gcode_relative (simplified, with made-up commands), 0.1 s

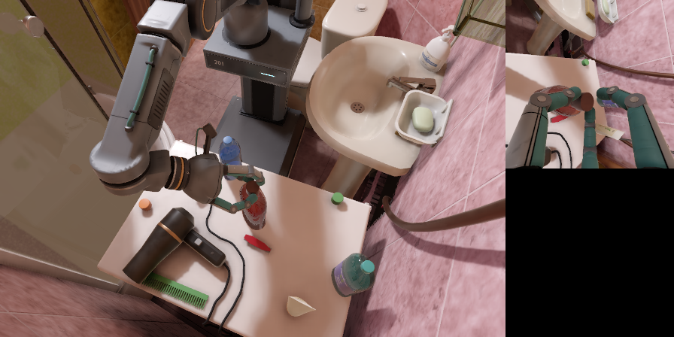R 635 231 187, -38 73 -57, 64 65 41, 29, tips 0 -24 147, 18 10 145, -20 12 146. Camera 876 327 741, -44 -18 -88, -34 94 -2

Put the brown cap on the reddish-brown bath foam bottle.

G91 G1 X0.0 Y-0.1 Z-3.9 A0.0 B0.0 C0.0 S14.6
M100 (index) 1.0 1.3 0.2
